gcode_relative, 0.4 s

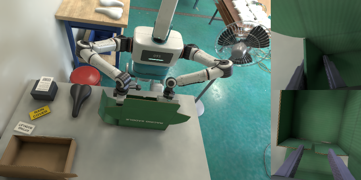R 465 -204 907, 1 0 -100, 100 -1 1, 62. L 515 76 848, 64 -1 -77, -1 -100 0, 38. Base. Camera 952 -206 1781, -58 8 -81, -3 99 12

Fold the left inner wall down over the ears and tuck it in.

T1 G91 G1 X0.0 Y0.0 Z0.0 A0.0 B0.0 C0.0 S62.6
T2 G91 G1 X0.6 Y14.8 Z-2.7 A0.1 B0.1 C-0.1 S8.7
